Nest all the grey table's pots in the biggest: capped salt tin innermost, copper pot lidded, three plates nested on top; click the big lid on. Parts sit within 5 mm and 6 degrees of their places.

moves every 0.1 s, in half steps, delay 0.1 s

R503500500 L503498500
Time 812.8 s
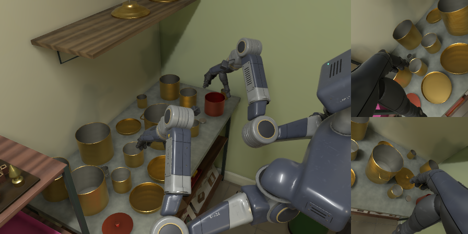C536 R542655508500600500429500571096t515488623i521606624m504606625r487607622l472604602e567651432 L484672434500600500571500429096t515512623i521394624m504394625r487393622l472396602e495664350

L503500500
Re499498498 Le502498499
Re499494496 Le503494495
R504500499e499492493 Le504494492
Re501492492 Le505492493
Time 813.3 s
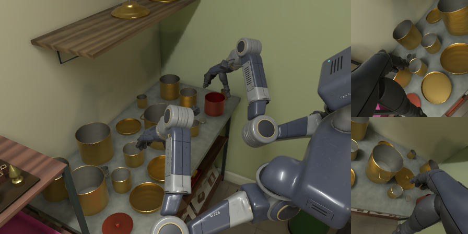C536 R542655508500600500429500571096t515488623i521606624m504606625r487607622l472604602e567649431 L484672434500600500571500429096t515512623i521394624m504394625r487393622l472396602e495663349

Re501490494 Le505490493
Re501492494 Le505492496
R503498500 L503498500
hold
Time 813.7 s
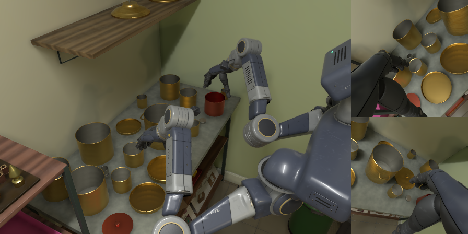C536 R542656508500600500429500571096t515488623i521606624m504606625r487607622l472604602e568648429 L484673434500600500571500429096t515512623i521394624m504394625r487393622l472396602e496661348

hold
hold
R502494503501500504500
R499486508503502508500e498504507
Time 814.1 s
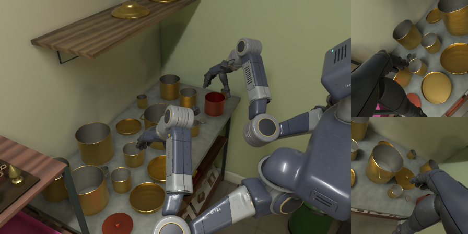C536 R541655508499600500429499571096t515488623i521606624m504606625r487607622l472604602e567647430 L484672434500600500571500429096t515512623i521394624m504394625r487393622l472396602e496661348

R497478515506504511500e495510519
R493470521507506515500e493512523
R492460525509506518500e495512532
R491450527510504523500e493516536
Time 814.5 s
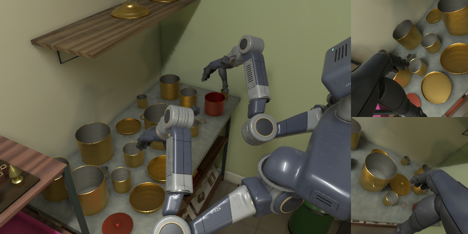C536 R539648513489599506433488573096t515488623i521606624m504606625r487607622l472604602e566650434 L484672434500600500571500429096t515512623i521394624m504394625r487393622l472396602e496661348

R490442529513504526500e495518545
R487434528515504529500e495522552
R486430524518502529500e498528555 L504498499
R487430518518498529500e500528561
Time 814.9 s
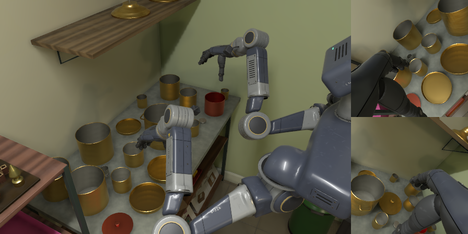C536 R535634519470594518439466572096t515488623i521606624m504606625r487607622l472604602e565655445 L484673434500600500571500429096t515512623i521394624m504394625r487393622l472396602e496661348

R483424511518496529500e504526566
R480428503520492528500e508530568
R475436492518486526500e513534571
R476444483517484522500e519532579
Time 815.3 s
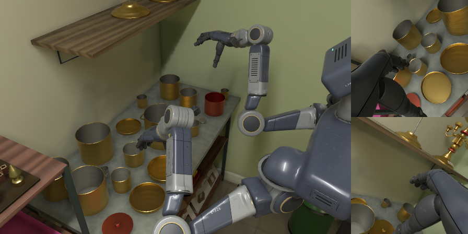C536 R529618520450582528444445562096t515488623i521606624m504606625r487607622l472604602e567661460 L484672434500600500571500429096t515512623i521394624m504394625r487393622l472396602e496661348

R484450487518484516500e528530590
R491460489519482511500e538526600
R495476491519482505500e551522605
R503492498519484498500e561516605
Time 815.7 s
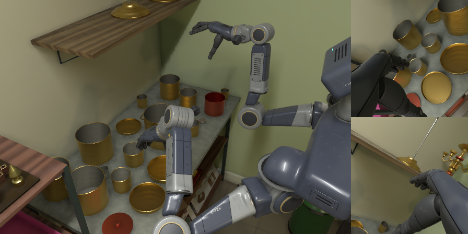C536 R525610518440573533442432545096t515488623i521606624m504606625r487607622l472604602e576666482 L484672434500600500571500429096t515512623i521394624m504394625r487393622l472396602e496661348

R512506508517488492500e568512599
R517522515513490487500e576506593
R521536519509492483500e584504586
R526548526505494478500e588500578
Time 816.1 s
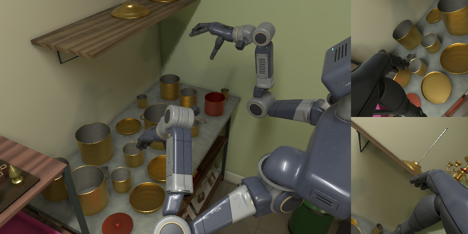C536 R527615521446576536432435533096t515488623i521606624m504606625r487607622l472604602e592667502 L484672434500600500571500429096t515512623i521394624m504394625r487393622l472396602e496661348

R531560532501496476500e593498569
R536570535497498474500e594500558
R541578536494498474500e597498548
R547584534489500473500e598498540
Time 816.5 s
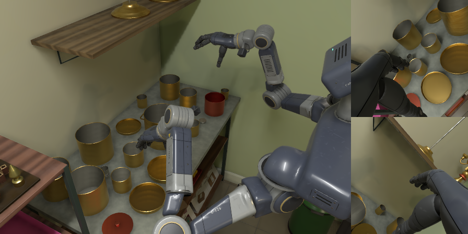C536 R535631528461585535420450533096t515488623i521606624m504606625r487607622l472604602e613667515 L484672434500600500571500429096t515512623i521394624m504394625r487393622l472396602e496661348

R552586533486502473500e593496531
R555586530483504475500e589496521
R558582525481506477500e585498514
R560578521480506478500e579494509
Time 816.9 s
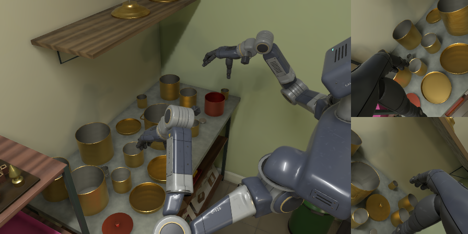C536 R548651535479595524413471540096t515488623i521606624m504606625r487607622l472604602e634666520 L484672434500600500571500429096t515512623i521394624m504394625r487393622l472396602e496661348

R559574517479506481500e572496504
R557566514479506483500e564496500
R552556510480506485500e554496498
R546546507484506487500e543494496
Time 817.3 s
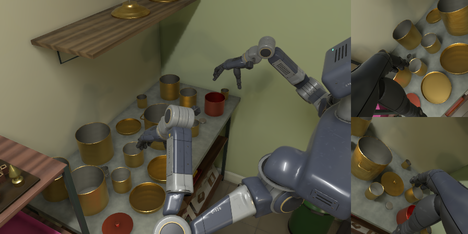C536 R560666537493599510413489547096t515488623i521606624m504606625r487607622l472604602e649665520 L485672434500600500571500429096t515512623i521394624m504394625r487393622l472396602e496661348

R539538504487506490500e537496496
R532530502488504492500e527498496
R523520500491504495500e520498497
R514512499e513500497
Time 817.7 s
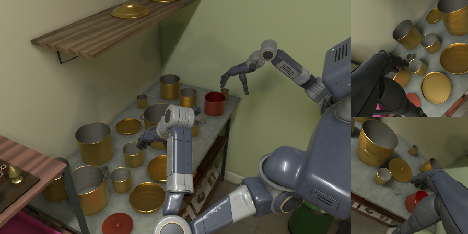C536 R568673538500600500414500551096t515488623i521606624m504606625r487607622l472604602e655665519 L484672434500600500571500429096t515512623i521394624m504394625r487393622l472396602e496661348

hold
R503500498499500498500
hold
hold
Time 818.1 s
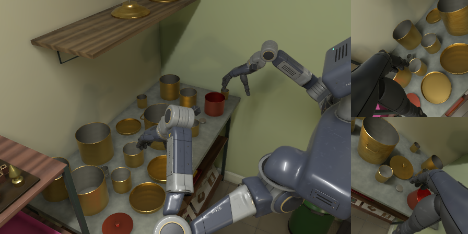C536 R568674538500600500414501552096t515488623i521606624m504606625r487607622l472604602e656665519 L484672434500600500571500429096t515512623i521394624m504394625r487393622l472396602e496661348

hold
hold
R502498499
R503496498
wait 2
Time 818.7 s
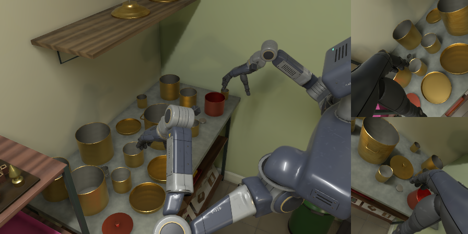C536 R569674537500600500414501552096t515488623i521606624m504606625r487607622l472604602e656665519 L484672434500600500571500429096t515512623i521394624m504394625r487393622l472396602e496661348

hold
B502500500
B508499499
B518497497
B529495495
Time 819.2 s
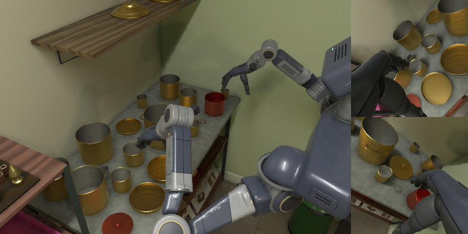C536 R567673540500600500415500552096t515488623i521606624m504606625r487607622l472604602e654665522 L483672437500600500571500429096t515512623i521394624m504394625r487393622l472396602e494661352

B538493494
B545492493
B549491492
B551490492
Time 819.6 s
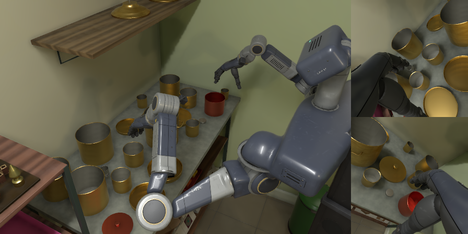C536 R559674558501600500416501554096t515488623i521606624m504606625r487607622l472604602e646665537 L472673457500600500569500428096t515512623i521394624m504394625r487393622l472396602e482661370

B552490492
B550491492
B545492492
B538494494
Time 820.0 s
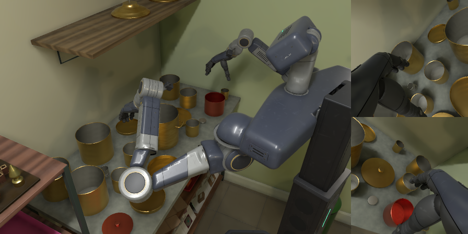C536 R550674578501600500417501556096t515488623i521606624m504606625r487607622l472604602e637665555 L461673479500600500567500426096t515512623i521394624m504394625r487393622l472396602e469661392

R503496495501500502500 B531495495
B521496497
B511498498
hold
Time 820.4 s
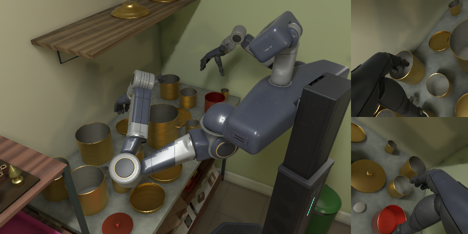C536 R546674587500600500418500557096t515488623i521606624m504606625r487607622l472604602e633665563 L456673489500600500566500425096t515512623i521394624m504394625r487393622l472396602e463661402

hold
hold
hold
hold
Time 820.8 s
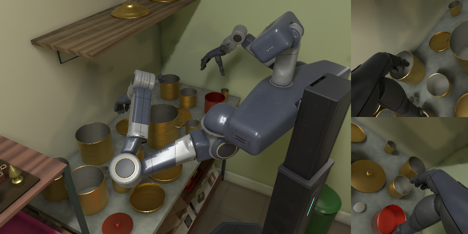C536 R547673586500600500418500557096t515488623i521606624m504606625r487607622l472604602e633665563 L456672488500600500566500425096t515512623i521394624m504394625r487393622l472396602e463661402

hold
hold
hold
L479510506t500495501i500504501m500505500r500505500l500503502
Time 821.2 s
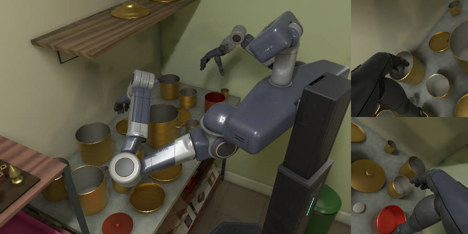C536 R546674587500600500418500557096t515488623i521606624m504606625r487607622l472604602e633665563 L456672488500600500566500425096t515512623i521394624m504394625r487393622l472396602e463661402

L454524519499500498500t500489501i500512501m500512500r500512500l500509505
R500500500 L431538529t500488501i500513501m500512500r500512500
L418546535499498498500t500494500i500508500m500505500r500506500
L412548537t500488501i500504501m500502500r500505500l501505502e495510529
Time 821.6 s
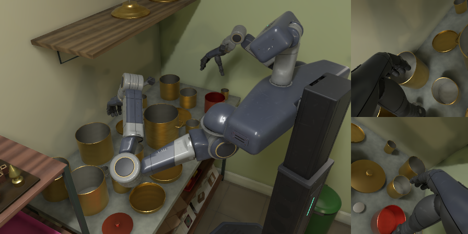C536 R546674587500600500418500557096t515488623i521606624m504606625r487607622l472604602e633665563 L442680495502600499567498426078t515500624i521408626m504406625r488405622l472404607e463665406

L411548535498500501500t500497500i500502500m500503500l501502501e493502533
L411548535498500501500t500491500i500504500r500504500l500503501
L412548537499498498500t501479499i500511500m500507500
L412548537t500498500i500499500m500501500r500501500
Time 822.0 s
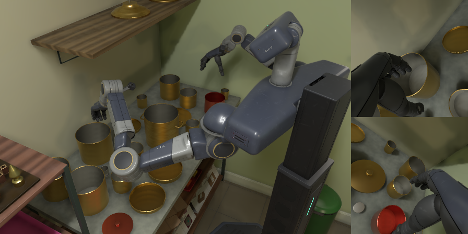C536 R546674587500600500418500557096t515488623i521606624m504606625r487607622l472604602e633665563 L422691503504600497567495426061t515488625i521414626m504409625r488410622l472408608e461666415

L413546536t500509500m500501500
L430536530498500501500m500499500
L449524523i500499499
L473510511
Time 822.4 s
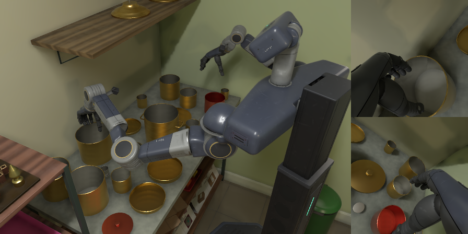C536 R546674587500600500418500557096t515488623i521606624m504606625r487607622l472604602e633665563 L407700510504600495567493426071t515496625i521410626m504410625r488410622l472408608e461665427

Le499494506
hold
hold
hold
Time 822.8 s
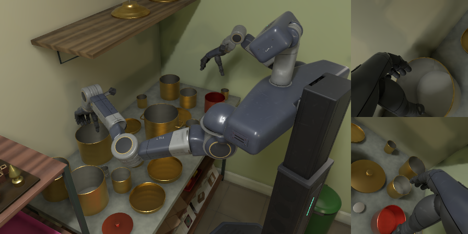C536 R546674587500600500418500557096t515488623i521606624m504606625r487607622l472604602e633665563 L405700510504600496567494426071t515496625i521411625m504410625r488410622l472408608e461665427

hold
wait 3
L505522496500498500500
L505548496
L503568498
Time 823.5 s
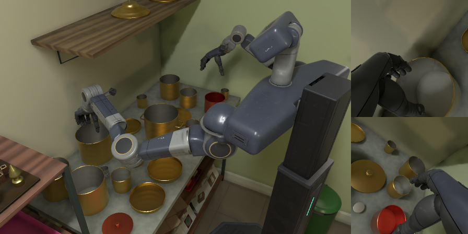C536 R547674587500600500418500557096t515488623i521606624m504606625r487607622l472604602e633665563 L406704510504600496568494427071t515496625i521411625m504410625r488410622l472408608e461668427

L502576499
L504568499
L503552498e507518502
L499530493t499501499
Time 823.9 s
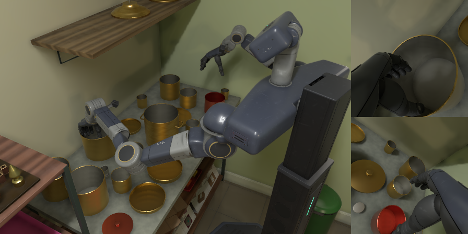C536 R547674587500600500418500557096t515488623i521606624m504606625r487607622l472604602e633665563 L406719511504600496567494426069t516495625i521411625m504410625r488410622l474409608e464674427

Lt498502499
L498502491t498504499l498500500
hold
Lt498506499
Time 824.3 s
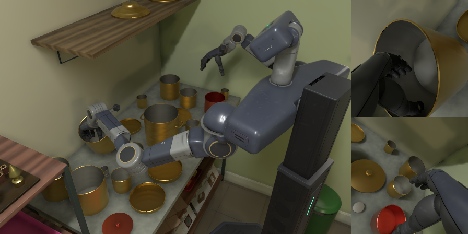C536 R547674587500600500418500557096t515488623i521606624m504606625r487607622l472604602e633665563 L406721510503600496568494427068t516493624i521411625m504410625r488410622l473409608e464675427

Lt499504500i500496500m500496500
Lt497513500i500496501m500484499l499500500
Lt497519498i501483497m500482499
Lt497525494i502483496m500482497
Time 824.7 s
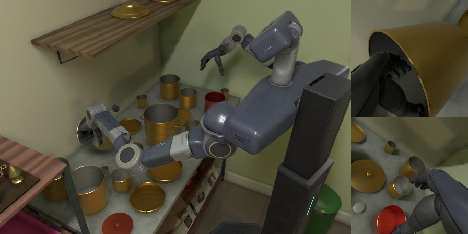C536 R546674587500600500418500557096t515488623i521606624m504606625r487607622l472604602e633665563 L406721510504600496568494427083t514502625i521406626m504400625r488410622l472409608e464675427

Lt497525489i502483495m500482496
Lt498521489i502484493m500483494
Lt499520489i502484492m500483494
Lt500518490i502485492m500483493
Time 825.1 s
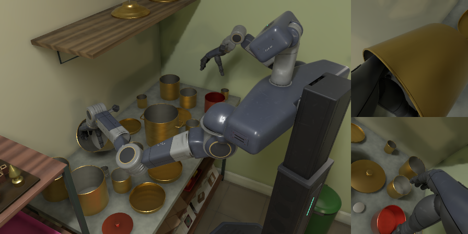C536 R546674587500600500418500557096t515488623i521606624m504606625r487607622l472604602e633665563 L406721510504600496568494427096t509516621i524380617m505385624r488410622l472409608e464675427

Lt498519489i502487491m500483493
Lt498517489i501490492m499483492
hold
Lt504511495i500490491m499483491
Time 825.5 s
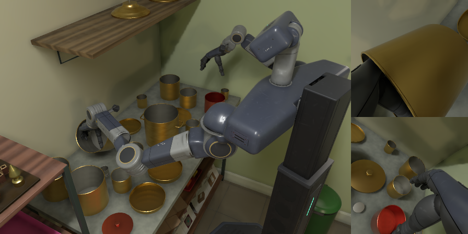C536 R546674587500600500418500557096t515488623i521606624m504606625r487607622l472604602e633665563 L406721510504600495568494427096t504520618i526369609m505380623r488410622l472409608e464675427

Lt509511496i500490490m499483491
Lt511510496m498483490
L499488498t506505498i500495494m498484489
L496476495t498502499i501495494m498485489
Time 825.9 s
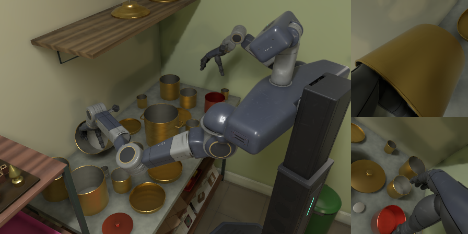C536 R546674587500600500418500557096t515488623i521606624m504606625r487607622l472604602e633665563 L406721510504600495568494427096t512525617i525361602m504366617r488410622l472409608e464675427

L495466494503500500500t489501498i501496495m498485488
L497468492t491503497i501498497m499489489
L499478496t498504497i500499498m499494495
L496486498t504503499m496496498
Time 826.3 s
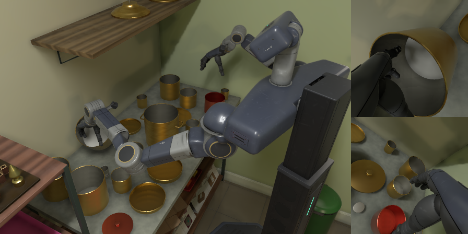C536 R547674587500600500418500557096t515488623i521606624m504606625r487607622l472604602e633665563 L406716509505600496567493426096t504528614i526359600m506355609r488410622l472409608e463672426

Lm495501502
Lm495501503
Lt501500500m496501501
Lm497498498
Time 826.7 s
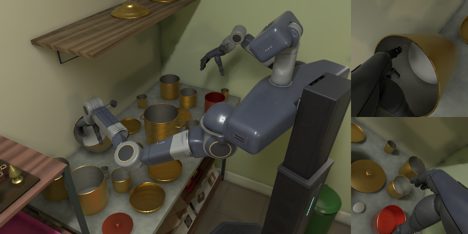C536 R546674587500600500418500557096t515488623i521606624m504606625r487607622l472604602e633665563 L405715509504600496567494426096t509530614i526360601m503356613r488410622l472409608e463672426

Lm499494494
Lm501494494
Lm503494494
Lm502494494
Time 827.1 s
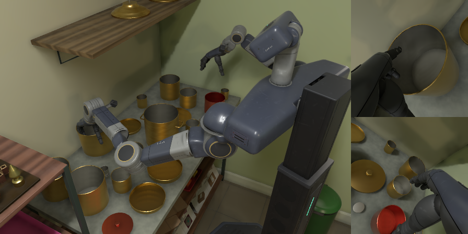C536 R546674587500600500418500557096t515488623i521606624m504606625r487607622l472604602e633665563 L405715509504600496567494426096t509530614i526360601m502354611r488410622l472409608e463672426

hold
L503494498t506478510i498513511m500518511r500493500l501494498
L504478499i495539524m500549519
L503460500r500495500
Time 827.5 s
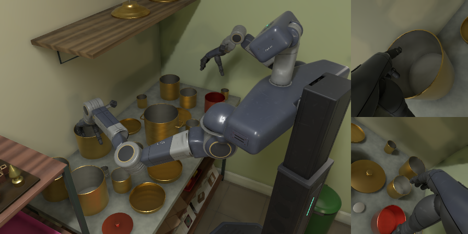C536 R546674587500600500418500557096t515488623i521606624m504606625r487607622l472604602e633665563 L405714509504600496568494427096t512519620i524369610m504362616r488406622l472405607e463672426

L501444502t502491502
L497436510t501493501i500505501
L491450530m500506500
L485468548t500498500
